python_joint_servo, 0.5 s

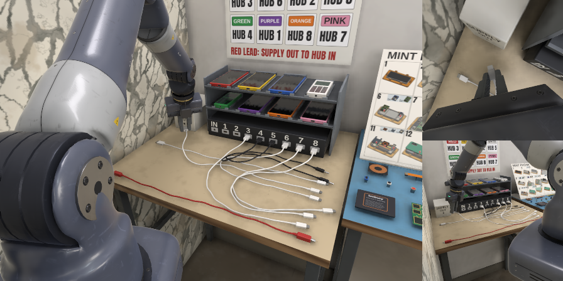R joints 5 61 66 12 37 -32, 676 -26 54, 28 10 -95, 32 -95 0, 15. Torso joints 520. Base. Camera -161 -204 471, 87 10 -49, 7 -100 -7
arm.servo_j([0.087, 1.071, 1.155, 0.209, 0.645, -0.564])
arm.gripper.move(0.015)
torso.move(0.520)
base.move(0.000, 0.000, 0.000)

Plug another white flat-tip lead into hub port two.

arm.servo_j([0.171, 1.041, 1.241, 0.074, 0.552, -0.193])
arm.gripper.move(0.000)
